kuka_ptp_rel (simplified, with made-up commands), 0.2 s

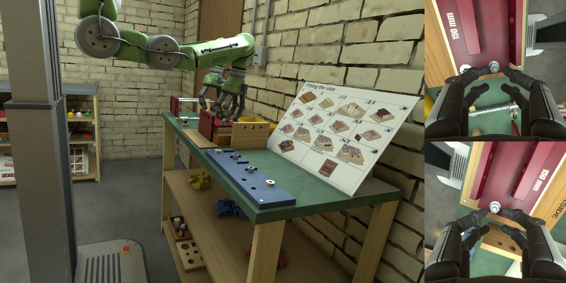R joints -10 -6 77 34 131 141 114, 512 -101 965, -9 8 -99, 92 39 -5, 22, tips 19 -20 147, 18 19 146, -18 19 146, -18 -19 147. L joints -11 -4 80 25 59 -141 60, 505 94 965, -14 -5 -99, -98 13 13, 23, tips 18 20 146, 18 -19 147, -18 -19 146, -18 19 147. Torso joints 773. Base. Camera 92 -975 1153, 37 88 -29, 93 -36 8

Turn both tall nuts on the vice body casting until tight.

R: PTP_REL {A1 -0.02, A2 -2.12, A3 0.77, A4 1.99, A5 2.99, A6 -2.95, A7 -7.74}
R: GRIP(22.7)
L: PTP_REL {A1 -0.27, A2 2.47, A3 1.33, A4 -5.96, A5 -0.50, A6 -0.53, A7 10.01}
L: GRIP(22.9)
